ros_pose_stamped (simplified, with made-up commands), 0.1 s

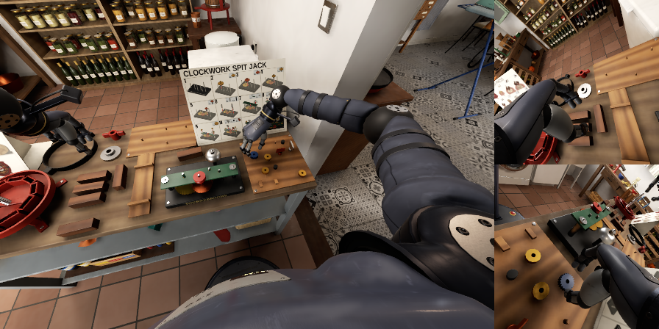R 541 -175 870, -1 4 -100, -29 96 4, 43, tips 15 18 124, 24 76 126, 7 76 125, -10 40 66, -22 39 59. L 554 319 1045, 1 0 -100, -96 -29 -1, 37, tips 15 -21 124, 23 -73 125, 6 -73 125, -10 -41 66, -21 -39 59. Base. Camera 119 -21 1402, 55 -16 -82, -28 -96 0
right_pose: {position: {x: 0.5414, y: -0.1751, z: 0.8702}, orientation: {x: -0.148, y: 0.989, z: 0.019, w: 0.000}}
right_gripper: {position: 0.0427}
right_thumb: {thumb_x: 0.0151, thumb_y: 0.0179, thumb_z: 0.1241}
right_index: {index_x: 0.0235, index_y: 0.0756, index_z: 0.1256}
right_middle: {middle_x: 0.0066, middle_y: 0.0755, middle_z: 0.1251}
right_ring: {ring_x: -0.0098, ring_y: 0.0399, ring_z: 0.0660}
right_little: {little_x: -0.0216, little_y: 0.0387, little_z: 0.0592}
left_pose: {position: {x: 0.5542, y: 0.3192, z: 1.0453}, orientation: {x: -0.804, y: 0.595, z: -0.002, w: 0.002}}
left_gripper: {position: 0.0371}
left_thumb: {thumb_x: 0.0148, thumb_y: -0.0208, thumb_z: 0.1245}
left_index: {index_x: 0.0234, index_y: -0.0730, index_z: 0.1250}
left_middle: {middle_x: 0.0063, middle_y: -0.0729, middle_z: 0.1255}
left_ring: {ring_x: -0.0103, ring_y: -0.0406, ring_z: 0.0657}
left_little: {little_x: -0.0215, little_y: -0.0390, little_z: 0.0591}
base: {forward: 0.0000, left: 0.0000, turn_left: 0.000}

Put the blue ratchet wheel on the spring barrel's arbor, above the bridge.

right_pose: {position: {x: 0.5418, y: -0.1741, z: 0.8550}, orientation: {x: -0.148, y: 0.989, z: 0.019, w: 0.000}}
right_gripper: {position: 0.0428}
right_thumb: {thumb_x: 0.0152, thumb_y: 0.0178, thumb_z: 0.1241}
right_index: {index_x: 0.0235, index_y: 0.0755, index_z: 0.1256}
right_ring: {ring_x: -0.0099, ring_y: 0.0406, ring_z: 0.0652}
right_little: {little_x: -0.0215, little_y: 0.0387, little_z: 0.0591}
left_pose: {position: {x: 0.5543, y: 0.3194, z: 1.0451}, orientation: {x: -0.803, y: 0.595, z: -0.002, w: 0.001}}
left_gripper: {position: 0.0373}
left_thumb: {thumb_x: 0.0149, thumb_y: -0.0206, thumb_z: 0.1245}
left_index: {index_x: 0.0234, index_y: -0.0731, index_z: 0.1250}
left_middle: {middle_x: 0.0063, middle_y: -0.0729, middle_z: 0.1254}
left_ring: {ring_x: -0.0103, ring_y: -0.0404, ring_z: 0.0652}
left_little: {little_x: -0.0211, little_y: -0.0391, little_z: 0.0591}
